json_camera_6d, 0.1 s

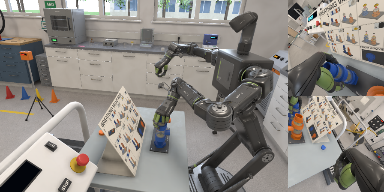R 117 -131 1326, -4 90 43, -87 18 -46, 0, tips 17 41 103, 19 52 106, 7 45 60, -10 44 55, -22 43 49. L 91 146 982, -2 91 42, 69 -29 66, 55, tips 15 -11 125, 24 -81 125, 6 -82 125, -10 -40 66, -22 -39 60. Base. Camera 692, 3 -90 -43
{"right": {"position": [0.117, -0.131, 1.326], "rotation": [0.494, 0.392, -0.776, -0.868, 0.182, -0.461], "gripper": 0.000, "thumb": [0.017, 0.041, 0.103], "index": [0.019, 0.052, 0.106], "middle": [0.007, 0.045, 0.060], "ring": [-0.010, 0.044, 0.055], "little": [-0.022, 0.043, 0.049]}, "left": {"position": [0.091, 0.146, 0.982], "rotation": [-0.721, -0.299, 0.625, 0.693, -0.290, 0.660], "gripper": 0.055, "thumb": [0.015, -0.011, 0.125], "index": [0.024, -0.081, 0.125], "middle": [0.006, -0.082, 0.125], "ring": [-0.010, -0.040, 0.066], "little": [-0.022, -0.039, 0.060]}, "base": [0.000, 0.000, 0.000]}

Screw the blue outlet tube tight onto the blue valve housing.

{"right": {"position": [0.118, -0.131, 1.325], "rotation": [0.494, 0.392, -0.776, -0.868, 0.182, -0.461], "gripper": 0.000, "thumb": [0.017, 0.038, 0.105], "index": [0.019, 0.054, 0.107], "middle": [0.007, 0.045, 0.063], "ring": [-0.010, 0.043, 0.056], "little": [-0.021, 0.042, 0.051]}, "left": {"position": [0.091, 0.146, 0.981], "rotation": [-0.721, -0.299, 0.625, 0.693, -0.290, 0.660], "gripper": 0.038, "thumb": [0.015, -0.013, 0.125], "index": [0.024, -0.079, 0.125], "middle": [0.006, -0.079, 0.125], "ring": [-0.010, -0.040, 0.066], "little": [-0.021, -0.039, 0.060]}, "base": [0.000, 0.000, 0.000]}
